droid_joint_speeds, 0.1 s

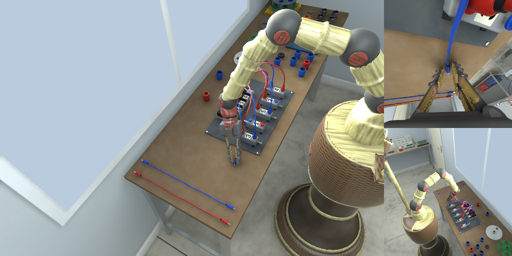R joints 2 38 29 91 43 45 -130, 525 120 875, -21 49 -85, -98 -8 20, 23. Torso joints 328. Base. Camera 378 822 2012, 27 -57 -78, -95 -30 -11

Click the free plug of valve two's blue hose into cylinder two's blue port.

[0.00, 0.01, -0.01, -0.01, -0.01, 0.01, 0.01, 0.90, 0.000, 0.000, 0.000, 0.00]
